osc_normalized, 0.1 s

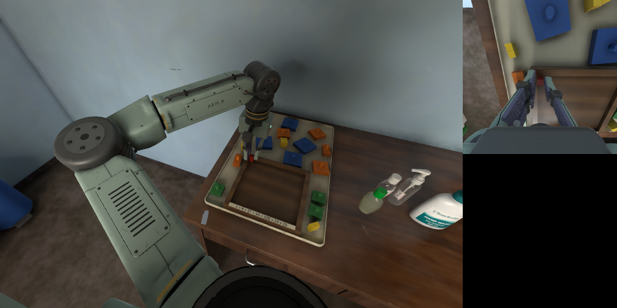R 671 112 54, -1 0 -100, -5 -100 0, 16. Base. Camera 231 27 516, 65 23 -73, 34 -94 0

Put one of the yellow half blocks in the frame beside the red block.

[0.020, 0.019, 0.039, -0.001, 0.000, 0.021, 0.73, 0.000, 0.000, 0.000]
